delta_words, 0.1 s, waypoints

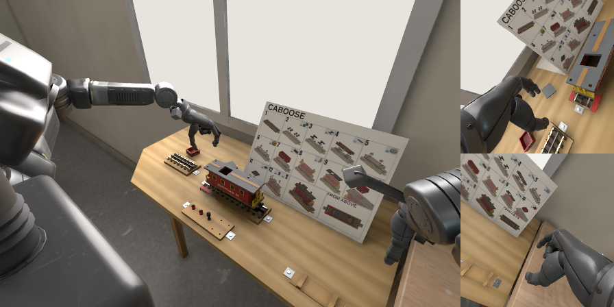R 286 388 266, 0 100 0, 64 0 77, 41, tips 15 8 124, 15 85 125, 7 43 74, -10 40 66, -22 39 60. L -109 461 737, 0 100 -2, -96 0 -30, 58, tips 15 -10 124, 24 -83 125, 6 -83 125, -10 -40 67, -21 -39 59. Base. Camera 586, -2 56 82, 100 3 0

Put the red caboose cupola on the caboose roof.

R right 0 cw 1 open 1t499500500i500500500m500500500r500500499l500500499 L left 13 down 6 away 18 ccw 18 tipleft 1 open 1t500500500i500500500m500500500r500500500l499500500 B500500500
